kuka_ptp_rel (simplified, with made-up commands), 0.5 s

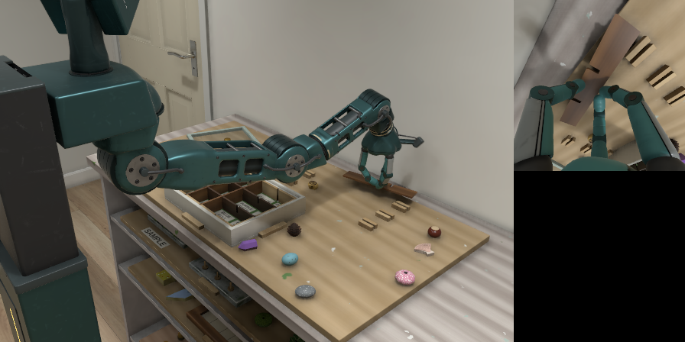R joints 6 70 43 13 -76 162, 731 -50 60, 0 0 -100, -98 -22 0, 16, tips 0 -34 153, 8 4 152, -5 3 148. Torso joints 507. Base. Camera -258 -804 694, 55 71 -45, 79 -62 -1

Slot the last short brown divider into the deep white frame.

PTP_REL {A1 -0.45, A2 -6.43, A3 26.75, A4 5.46, A5 -21.29, A6 -2.10}
GRIP(1.1)
